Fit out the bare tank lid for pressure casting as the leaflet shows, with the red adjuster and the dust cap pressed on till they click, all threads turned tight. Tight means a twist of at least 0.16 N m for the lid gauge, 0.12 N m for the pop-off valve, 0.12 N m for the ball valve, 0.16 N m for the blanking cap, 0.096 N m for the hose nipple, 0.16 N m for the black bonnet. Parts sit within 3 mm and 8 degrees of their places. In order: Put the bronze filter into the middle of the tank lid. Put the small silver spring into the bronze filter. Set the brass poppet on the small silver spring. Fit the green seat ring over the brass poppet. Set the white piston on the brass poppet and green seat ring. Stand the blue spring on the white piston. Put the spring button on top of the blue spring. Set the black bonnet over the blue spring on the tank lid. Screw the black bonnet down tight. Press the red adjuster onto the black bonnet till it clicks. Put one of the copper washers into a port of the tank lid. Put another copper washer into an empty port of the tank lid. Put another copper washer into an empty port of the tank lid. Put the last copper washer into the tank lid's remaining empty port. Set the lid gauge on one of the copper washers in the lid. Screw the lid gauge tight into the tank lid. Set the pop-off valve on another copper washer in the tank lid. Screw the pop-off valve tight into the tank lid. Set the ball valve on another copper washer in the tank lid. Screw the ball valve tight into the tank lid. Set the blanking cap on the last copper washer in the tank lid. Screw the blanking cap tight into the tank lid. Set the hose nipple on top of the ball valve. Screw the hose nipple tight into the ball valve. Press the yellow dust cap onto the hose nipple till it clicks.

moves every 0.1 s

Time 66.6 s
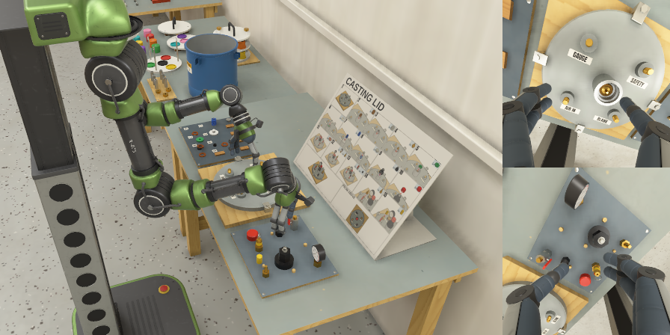C538 R528762517500600500453500412050t500466645i512533647m488533647e436728507 L495769608501600500564499423097t500557645i512444647m488443647e399727612

L472505540499489500500t500488500i500512500m500512500
L472505540500489500500t500488496i500511497m500512497
L472505541500489500500t500488490i500511492m500512492
L471506541500489499500t500487485i500513486m500513486
L471506541500489499500t500488488i500512487m500511487
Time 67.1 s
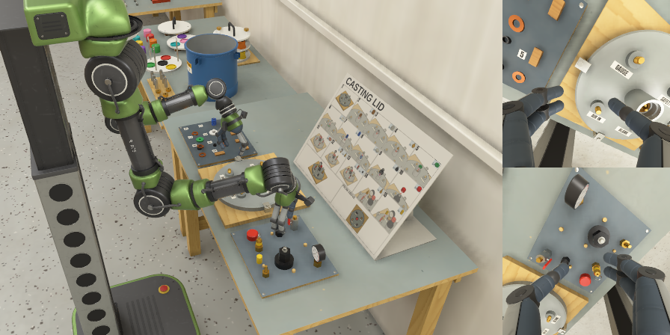C538 R528762517500600500453500412050t500466645i512533647m488533647e436728507 L484771624502600499576498435058t500538637i512463639m488463639e387728612

L471507541500489499500t500490492i500510491m500510491
L472507540500489500500t500499499i500500499m500499500
L472507540500489500500t500500499i500500499m500500499
L472507540500489500500t500498499i500502499m500502499
L472508540500489500500t500495498i500505498m500505497
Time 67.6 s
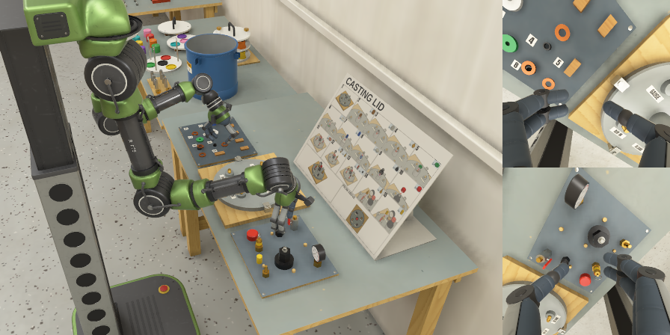C538 R528762518500600500453500412050t500466645i512533647m488533647e436728507 L472774641503600498585497448043t500530630i512470631m488470631e381728609

L472509540500489499500t500498500i500503499m500503499
L472510540500489499500t500498500
L472511540501489500500t500501500
L473512540501489500500
L473513539500489500500t500501500
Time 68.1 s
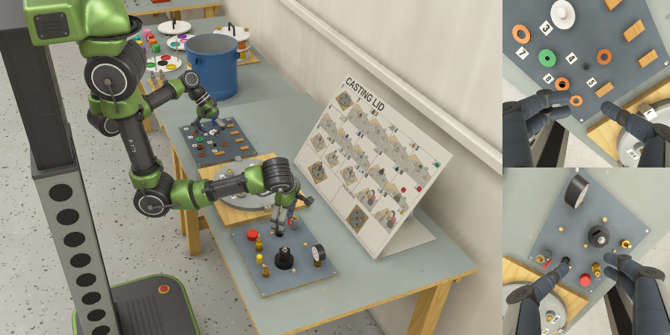C538 R528762518500600500453500412050t500466645i512533647m488533647e436728507 L460778658504600499593496462038t500528629i512473630m488473630e379728606

L473515538500489500500
L474518537500489499500
L476520534500490499500
L482521526500491500500
L487520517501493500500
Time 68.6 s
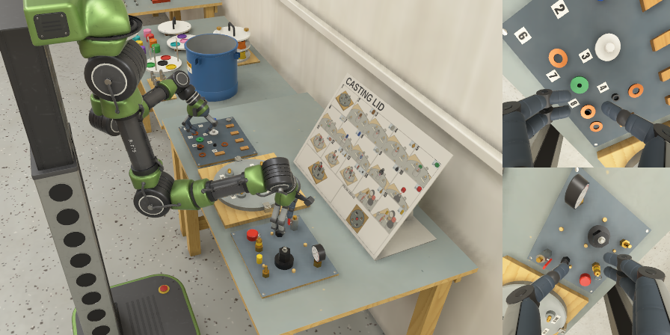C538 R528762518500600500453500412050t500466645i512533647m488533647e436728507 L450786673506600498597494477038t500528629i512473630m488473630e381728607

L493514508
hold
hold
hold
L499500500
hold
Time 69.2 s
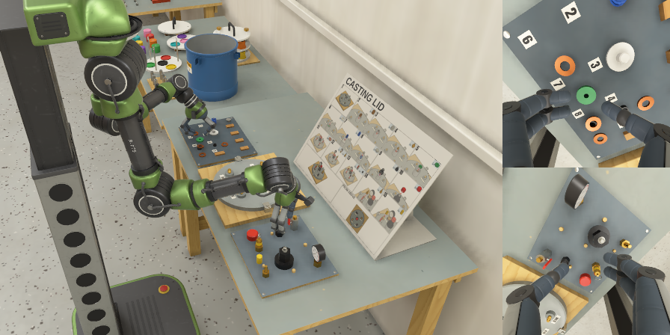C538 R528762518500600500453500412050t500466645i512533647m488533647e436728507 L448790675505600499598495481038t500528629i512473630m488473630e381728607

L499503500
L499509499
L500513499
L500515499
L500512500500500500500
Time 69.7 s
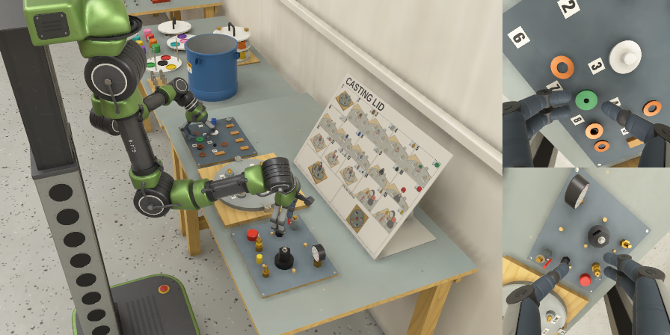C538 R528762518500600500453500412050t500466645i512533647m488533647e436728507 L449794675505600499598495481038t500528629i512473630m488473630e381728607

hold
hold
L499500500
Lt500496500i500504500m500504500
Li500505500m500505500
Lt500495500
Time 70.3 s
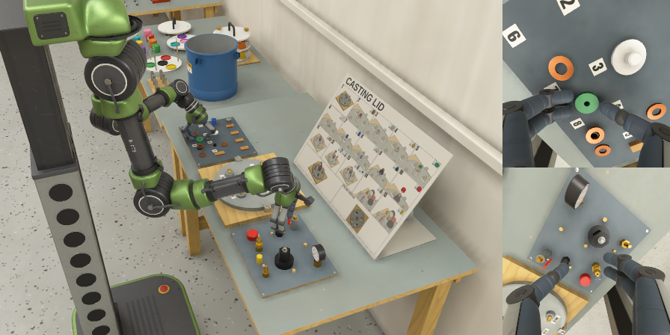C538 R528762518500600500453500412050t500466645i512533647m488533647e436728507 L448795675505600499598495481032t500525629i512476630m488476630e381728607

Lt500496500i500505500m500505500
Lt500496500i500505500m500505500
Lt500496500i500505500m500505500
Lt500496500i500505500m500505500
Lt500496500i500505500m500505500
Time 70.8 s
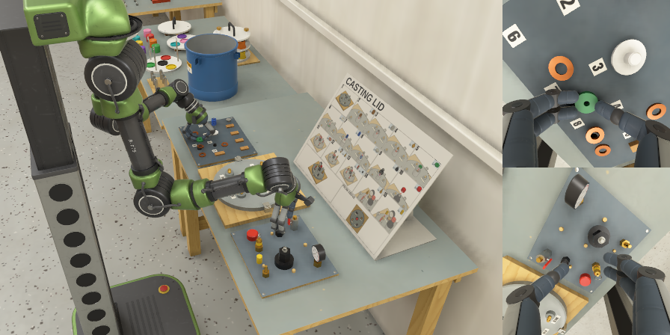C538 R528762518500600500453500412050t500466645i512533647m488533647e436728507 L448795675505600499598495481020t500519629i512483631m488483630e381728607

Lt500496500i500500501m500505500
Lt500500501i500501500m500501500
Lt500498499i500502499m500502499
Lt500497498i500503498m500503498
hold
Lt500496498
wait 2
L499494500
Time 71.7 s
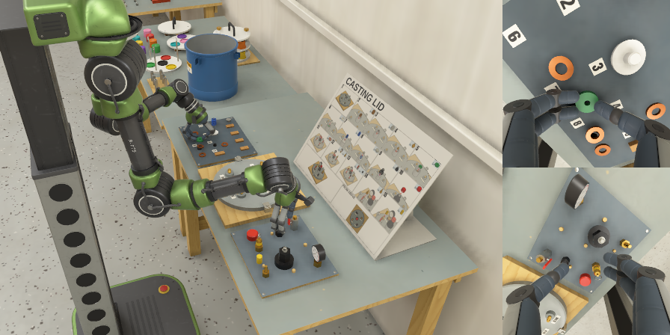C538 R528762518500600500453500412050t500466645i512533647m488533647e436728507 L448795675505600499598495481019t500519629i512483631m488483631e381728607

L500486498500501500500
L506475491500505500500
L513468480500509500500
L522466467500512500500
L529468456500514500500
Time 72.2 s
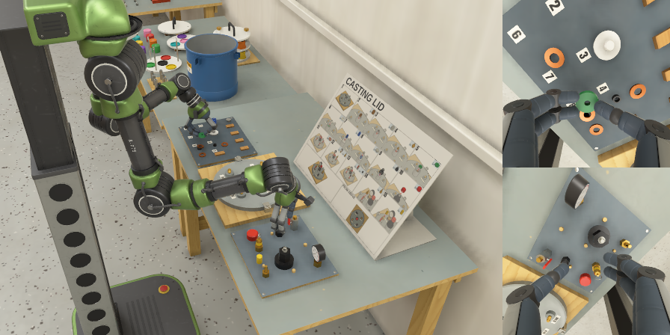C538 R528762518500600500453500412050t500466645i512533647m488533647e436728507 L452786670505600499596495473019t500519629i512483631m488483631e380728606

L534473449499515500500
L536478445499516500500
L537482444499516500500
L538484443500516499500
L539487443499516499500
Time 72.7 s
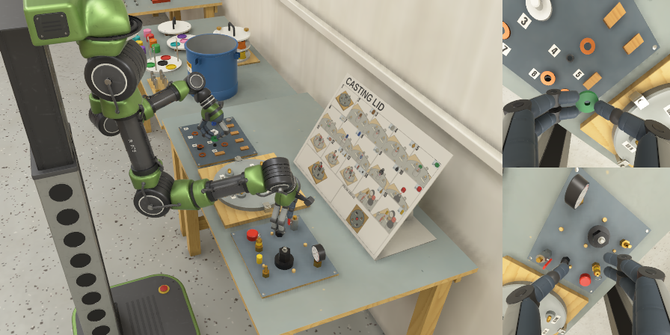C538 R528762518500600500453500412050t500466645i512533647m488533647e436728507 L468776648504600498587496452019t500519629i512483631m488483631e380728608

L539489442499516499500
L539490442499515499500
L539492442499515499500
L540493442499516499500
L540495442499516500500
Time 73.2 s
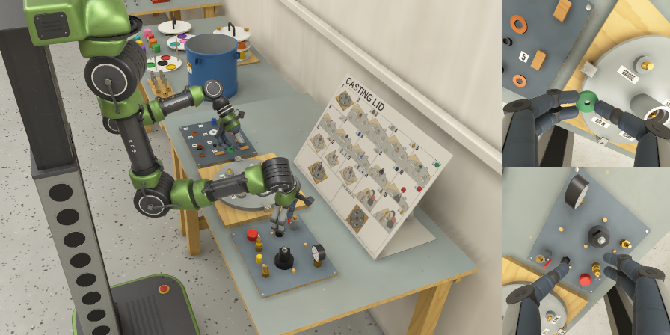C538 R528762518500600500453500412050t500466645i512533647m488533647e436728507 L485773624504600497574495433019t500519629i512483631m488483631e388728612

L540497442499516500500
L538499443499515500500
L533503450499514499500
L526507460499511499500
L516506475499507499500i500503500m500504498
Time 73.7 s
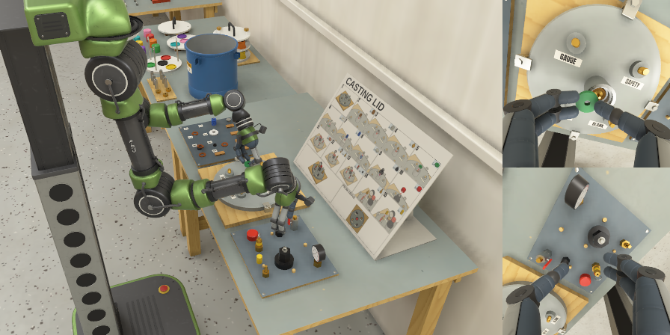C538 R528762517500600500453500412050t500466645i512533647m488533647e436728507 L501773602503600496559495419019t500519629i512483631m488483631e403726612

hold
hold
L499500500
hold
hold
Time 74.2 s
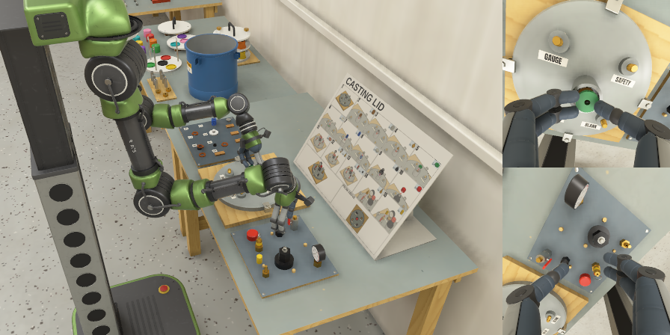C538 R528762517500600500453500412050t500466645i512533647m488533647e436728507 L503774599503600495556494417019t500519629i512483632m488483631e405726612

hold
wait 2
L498503500
L497506500
L497506499
hold
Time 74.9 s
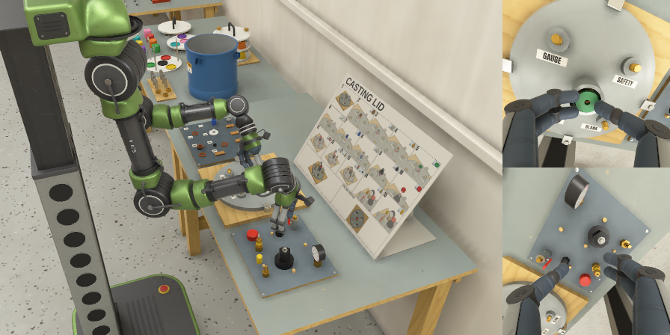C538 R528762517500600500453500412050t500466645i512533647m488533647e436728507 L502776599503600495556494418019t500519629i512483632m488483631e405726612

hold
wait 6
Lt500498499i500501499m500502499
Lt500501500i500501500m500501500
Lt500502500i500498500m500498500
Lt500503500i500497500m500497500
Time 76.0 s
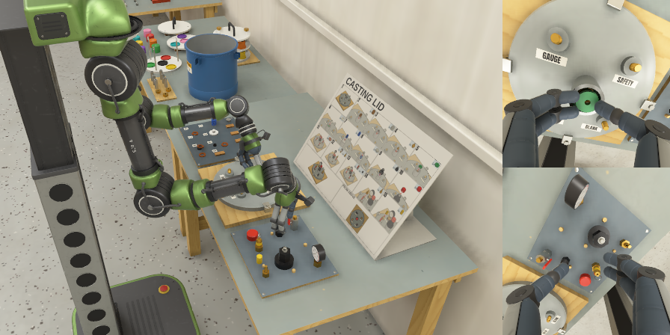C538 R528762517500600500453500412050t500466645i512533647m488533647e436728507 L502776598503600495556494417019t500520629i512483631m488484631e404726612

Lt500504500i500495500m500495500
Lt500502500
Li500496500
Li500497501
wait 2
L499497501501500500500
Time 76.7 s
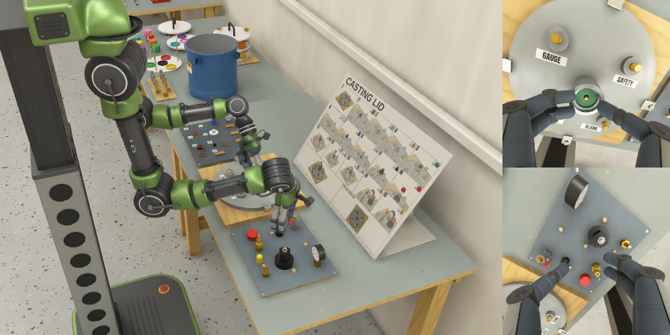C538 R528762517500600500453500412050t500466645i512533647m488533647e436728507 L502776598503600495556494417027t500523629i512478631m488479631e404726612

L499492501501500501500
L499486500502500501500m500499500
L499481499504500502500i500500499
L499483499504500502500
L499489500i500501499
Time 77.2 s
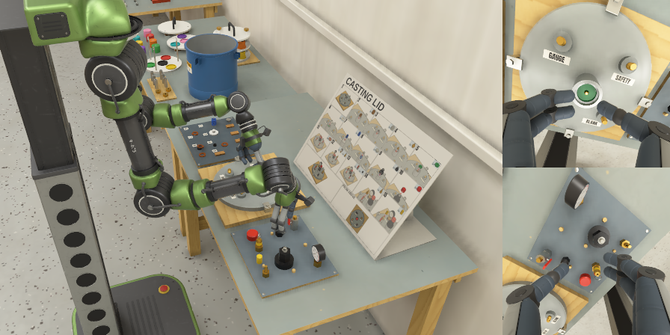C538 R528762517500600500453500412050t500466645i512533647m488533647e436728507 L502771598501600499556499417028t500523629i512477631m488478631e406726611

hold
hold
hold
L494500512500498500500t500496501i500505500m500504500
L489502524500495500500m500505500
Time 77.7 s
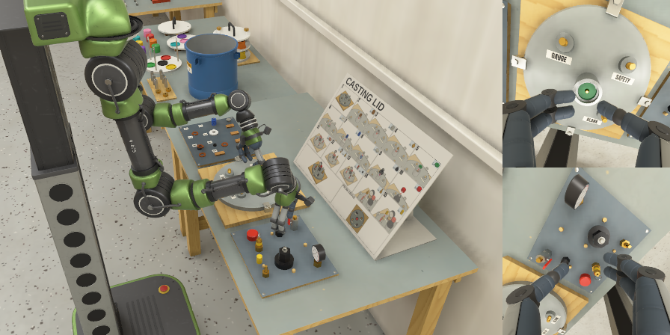C538 R528762517500600500453500412050t500466645i512533647m488533647e436728507 L502770599500600500557500418027t500522629i512479631m488478631e406726611

L482505540500491500500t500495500i500505500m500505500
L478507550500488501500t500498499i500502499m500502499
L475507557500486500500t500496498i500503499m500503499
L474508559501485501500t500499500i500501500m500501500
L474508559501485500500
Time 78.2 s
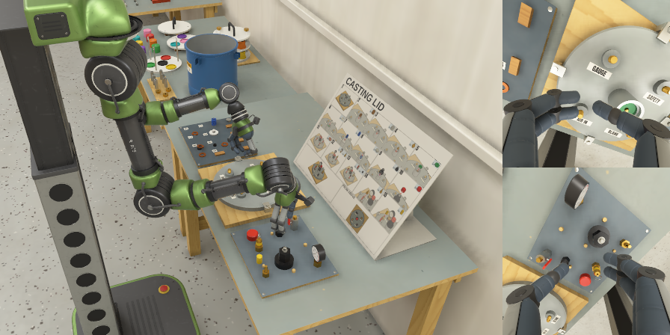C538 R528762517500600500453500412050t500466645i512533647m488533647e436728507 L493773619500600500570500428016t500516629i512484630m488484630e397727614

L474509559501485500500
L474509559501486500500
L474509559501486501500
L474510559501486501500
L474510559501485501500
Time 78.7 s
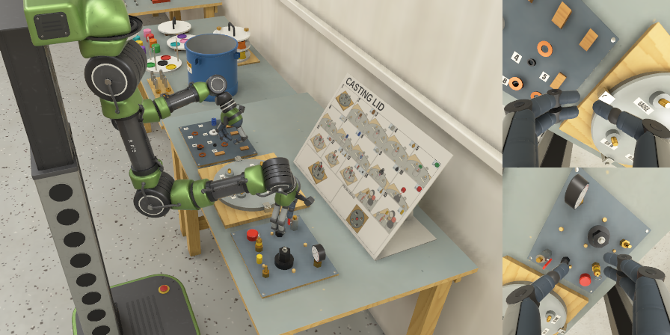C538 R528762517500600500453500412050t500466645i512533647m488533647e436728507 L482777644499600500583501444016t500517630i512484631m488483631e391728615

L474510559501485500500
L475510559501485500500
L475511559501486500500
L475512559501486501500
L474514558501486501500
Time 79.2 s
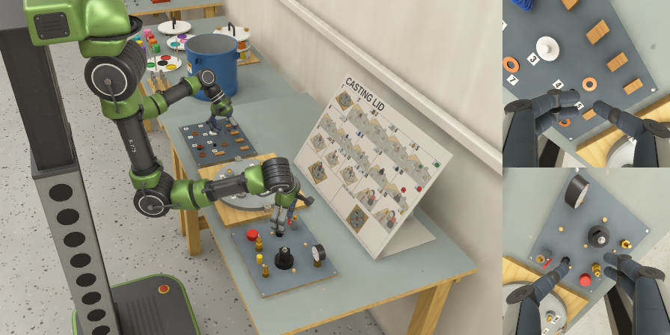C538 R528762518500600500453500412050t500466645i512533647m488533647e436728507 L472781669499600500593501463016t500517630i512484631m488483631e391728618

L475516556501486501500
L479517547501487500500
L483517536501490500500
L490512522501494500500
L495506510
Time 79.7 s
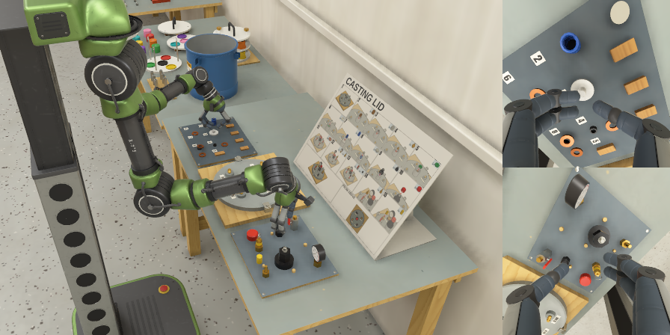C538 R528762518500600500453500412050t500466645i512533647m488533647e436728507 L463788687499600500598501479016t500517630i512484631m488483631e393727623

hold
hold
hold
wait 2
L500499499
hold
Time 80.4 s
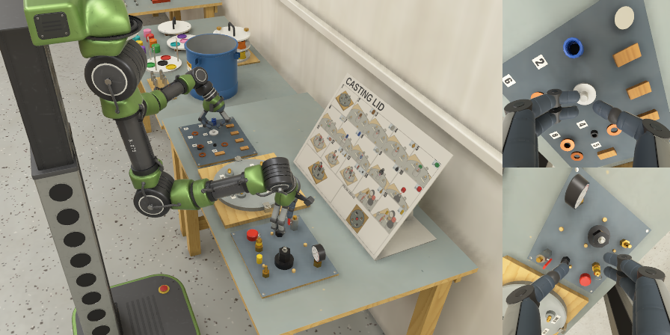C538 R528762518500600500453500412050t500466645i512533647m488533647e436728507 L463789688498600501598502480016t500517630i512484631m488483631e394727623

hold
hold
L499506499
L498512500
L498515500
L499514500
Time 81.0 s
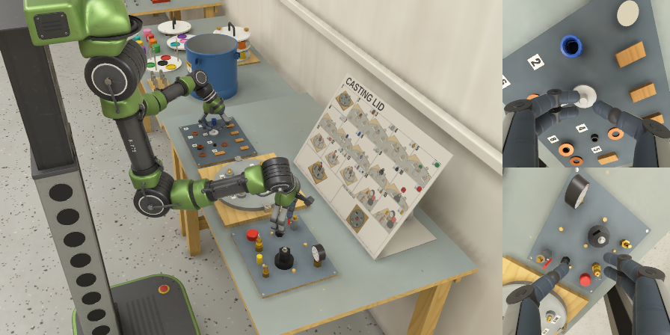C538 R528762518500600500453500412050t500466645i512533647m488533647e436728507 L463792688498600501598502480016t500517630i512484631m488483631e394727624

hold
L499504499
hold
L499500499
Lt500495500i500505500m500505500
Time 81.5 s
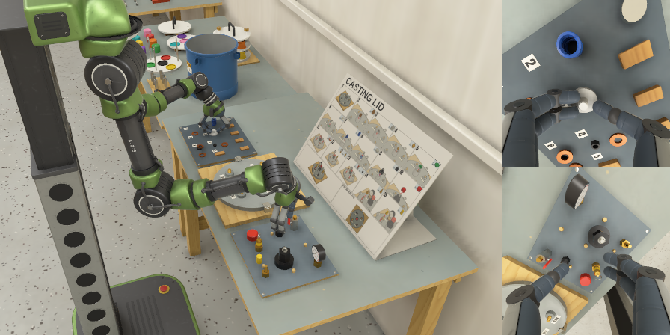C538 R528762518500600500453500412050t500466645i512533647m488533647e436728507 L463794688498600501598502480016t500517630i512484631m488484631e394727624

hold
Lt500495500i500505500m500505500
Lt500495500i500505500m500505500
Lt500495500i500505500m500505500
Lt500499500i500501500m500501500
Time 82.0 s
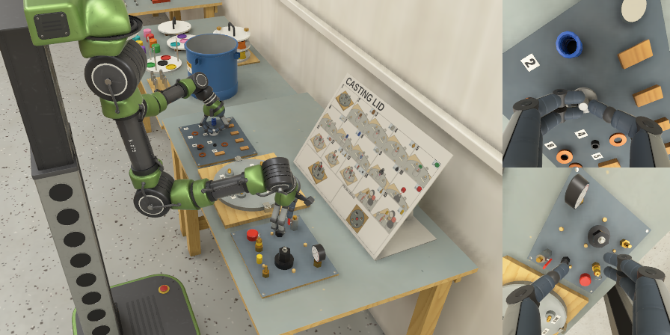C538 R528762518500600500453500412050t500466645i512533647m488533647e436728507 L463794688499600501598502480003t500510630i512490631m488490631e394727624

Lt500499498i500501498m500501498
L499500500t500497498i500502498m500502498
Lt500497498
Lt500497498i500503499m500503499
hold
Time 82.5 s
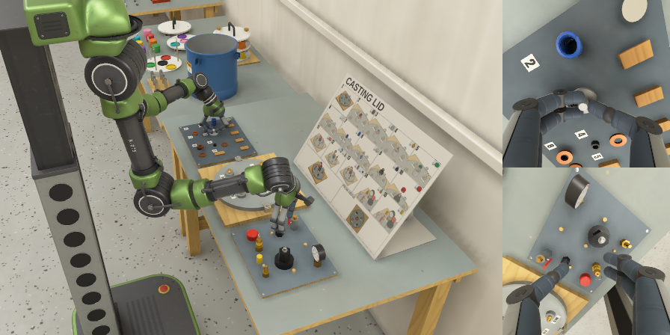C538 R528762518500600500453500412050t500466645i512533647m488533647e436728507 L463794688498600501598502480003t500510629i512490630m488490630e394727624

hold
L499493499
L500487498500501500500
L503477491500504500500
L507471481500507500500
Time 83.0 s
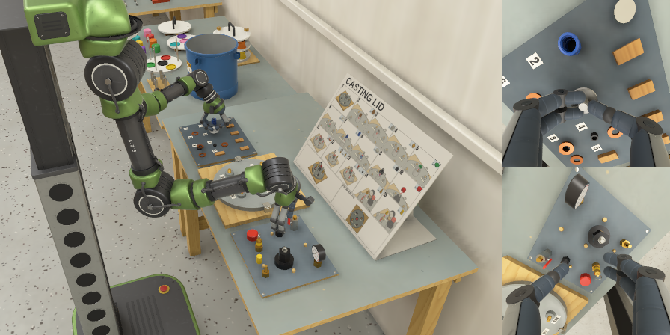C538 R528762518500600500453500412050t500466645i512533647m488533647e436728507 L464790687499600501597502478003t500510629i512490630m488490630e393727623

L513468467500510500500
L518470454500512500500
L522474446499513500500
L524478442499514500500
L524482441499514500500
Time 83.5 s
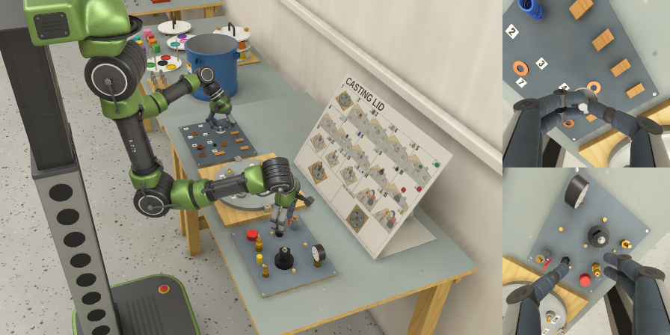C538 R528762518500600500453500412050t500466645i512533647m488533647e436728507 L473778667498600501592502461003t500510629i512491630m488490630e392728618

L525485440499514500500
L524487439499514500500
L525489439500514500500
L524490439500514500500
L525491439499514499500
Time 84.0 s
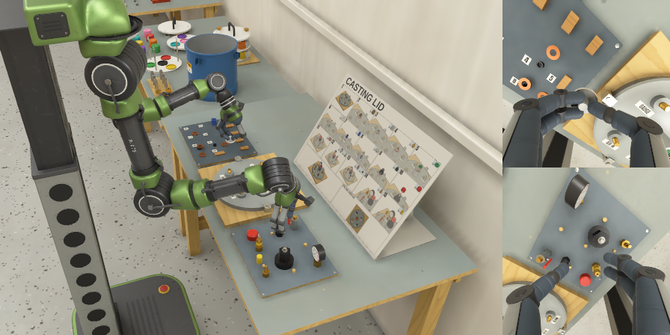C538 R528762518500600500453500412050t500466645i512533647m488533647e436728507 L484774642498600502582503443003t500510629i512491630m488490630e392728615

L525492439499514499500
L525494439499514499500
L525495439499514500500
L525496439499514500500
L525499439499514500500
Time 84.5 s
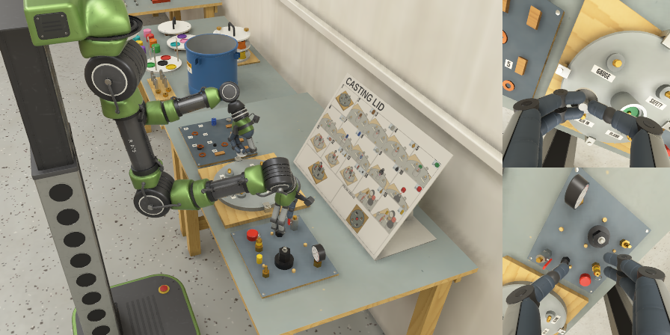C538 R528762517500600500453500412050t500466645i512533647m488533647e436728507 L495771616498600502568502427003t500510629i512491630m488490630e399727614

L524500440499514499500
L521504448499512499500
L516507459499510500500
L510506475500506500500
L504503488
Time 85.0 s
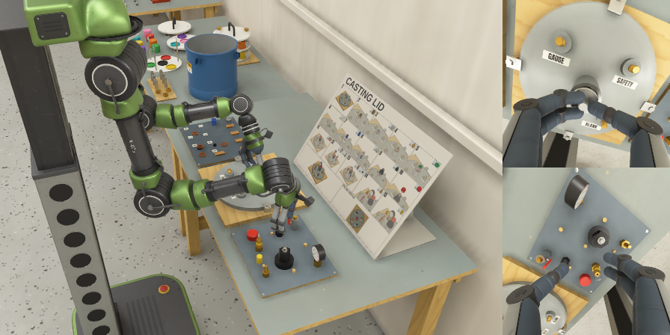C538 R528762517500600500453500412050t500466645i512533647m488533647e436728507 L504774598498600502557502418003t500510629i512491630m488490630e408725611

hold
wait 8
L498499501
hold
hold
hold
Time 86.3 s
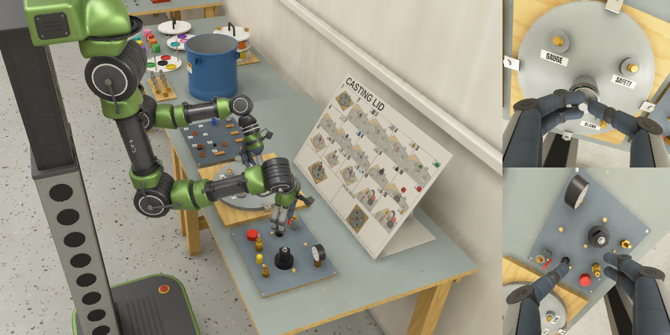C538 R528762517500600500453500412050t500466645i512533647m488533647e436728507 L503774598499600502557502418003t500510629i512491630m488490630e408725611

L499503501
L499506501t500498500m500503498
hold
L498502501
hold
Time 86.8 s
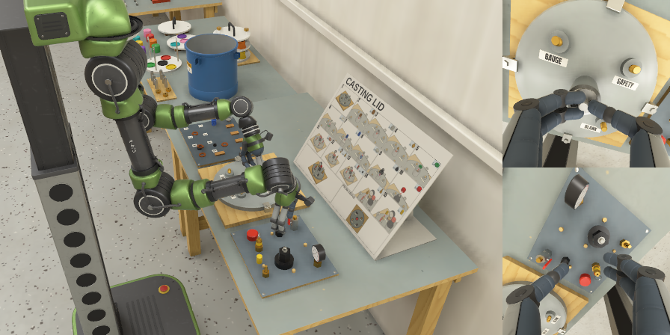C538 R528762517500600500453500412050t500466645i512533647m488533647e436728507 L503775598499600502557502418003t500510629i512491630m488490630e408725611

hold
hold
hold
hold
L499501500
L499503500
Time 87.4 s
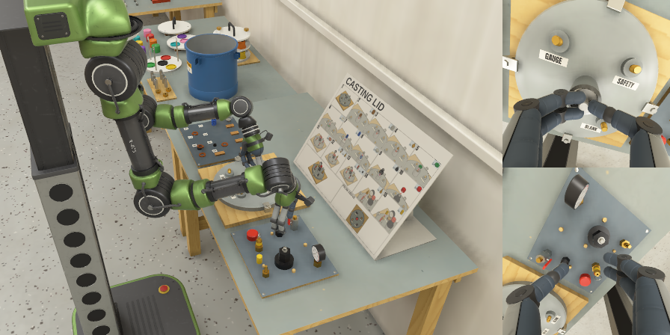C538 R528762517500600500453500412050t500466645i512533647m488533647e436728507 L503775598499600502557502418003t500510630i512491630m488490630e408725611

hold
Li500501499m500502499
Lt500499500i500501500m500501500
Lt500501500i500499500m500499500
Lt500503500i500498500m500498500
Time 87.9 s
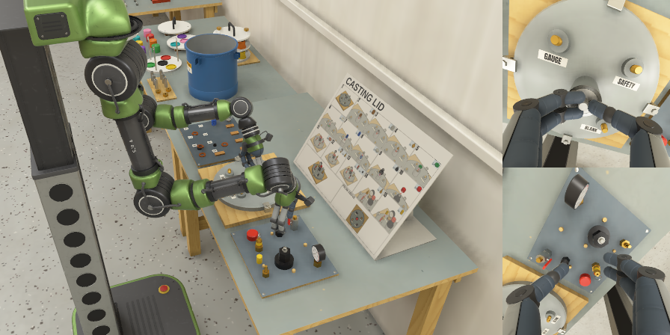C538 R528762517500600500453500412050t500466645i512533647m488533647e436728507 L503776598499600502557502418004t500511630i512490631m488489631e408725611

Lt500504500i500496500m500496500
Lt500505500i500496500m500496500
hold
Lt500503500
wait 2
Lm500500499
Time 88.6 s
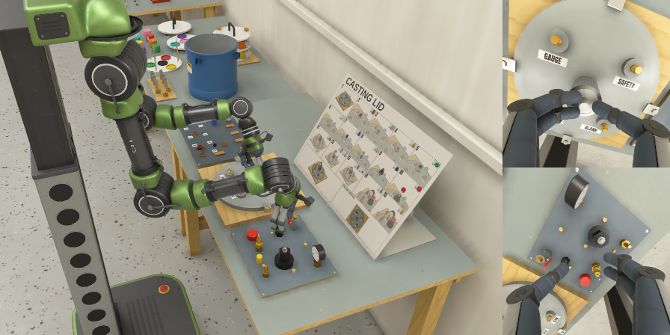C538 R528762517500600500453500412050t500466645i512533647m488533647e436728507 L503776598499600502557502418014t500516629i512486631m488485630e408725611

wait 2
L499489501
L498479503t500505501i500495500m500496501
L493474516500496500500t500507501i500492500m500493501
L488477531500492500500t500506500
L481486548500488501500
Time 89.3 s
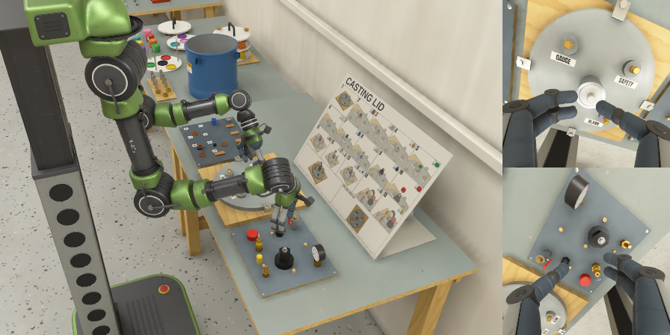C538 R528762517500600500453500412050t500466645i512533647m488533647e436728507 L502769602499600502560502420025t500522630i512480631m488480631e406726612

L478493557500487501500m500498500
L476500562501486501500
L476503563501486501500
L476505563501486501500
L476506563501486501500
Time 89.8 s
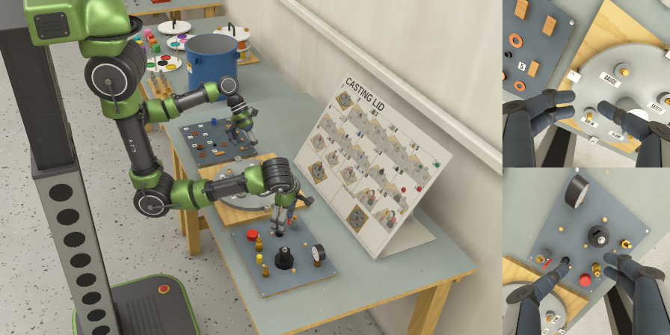C538 R528762517500600500453500412050t500466645i512533647m488533647e436728507 L492769627497600501574503433028t500523630i512478631m488478631e399727615

L476508563501486501500
L476508563501485501500
L476509563501485501500
L476510563501485501500
L476511563501486501500
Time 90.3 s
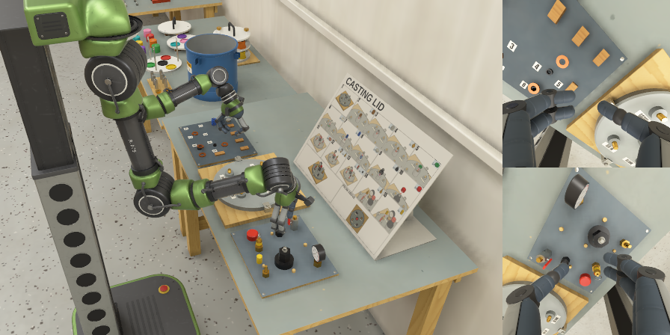C538 R528762518500600500453500412050t500466645i512533647m488533647e436728507 L482772653496600501587504451028t500523630i512478631m488478631e395727618

L476511562502486501500
L477512562502486501500
L477512562502486501500
L476513562501486501500
L476514562501486500500
